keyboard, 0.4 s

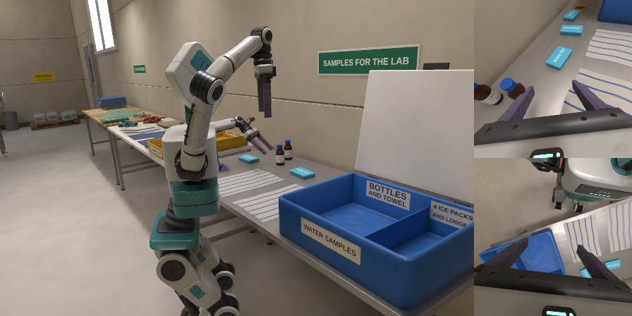R 89 194 1253, 0 100 0, -8 0 100, 128. L 151 555 2029, 66 68 -32, -44 0 -90, 100. Base. Camera 687, -2 28 96, 100 7 0

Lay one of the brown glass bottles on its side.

L> d9 f20 w37 k1 q15 l5
